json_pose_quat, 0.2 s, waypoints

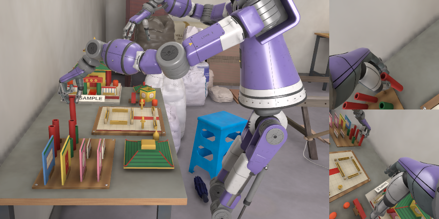R 495 -319 1108, 0 0 -100, 77 64 1, 96, tips 15 -12 123, 21 106 124, 4 106 125, -13 107 122. L 663 143 932, 0 0 -100, -100 -6 0, 14, tips 15 -33 124, 24 -63 126, 6 -61 126, -10 -41 58. Base. Camera 224 1347 1346, 7 -94 -33, -99 -9 5
{"right": {"position": [0.495, -0.319, 1.108], "rotation": [0.001, 0.424, 0.906, 0.003], "gripper": 0.096, "thumb": [0.015, -0.012, 0.123], "index": [0.021, 0.106, 0.124], "middle": [0.004, 0.106, 0.125], "ring": [-0.013, 0.107, 0.122]}, "left": {"position": [0.663, 0.143, 0.932], "rotation": [0.001, 0.726, -0.687, 0.000], "gripper": 0.014, "thumb": [0.015, -0.033, 0.124], "index": [0.024, -0.063, 0.126], "middle": [0.006, -0.061, 0.126], "ring": [-0.010, -0.041, 0.058]}, "base": [0.000, 0.000, 0.000]}

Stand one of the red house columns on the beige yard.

{"left": {"position": [0.649, 0.089, 0.936], "rotation": [0.001, 0.699, -0.715, 0.000], "gripper": 0.000, "thumb": [0.016, -0.041, 0.122], "index": [0.023, -0.059, 0.124], "middle": [0.006, -0.058, 0.124], "ring": [-0.010, -0.041, 0.057]}}
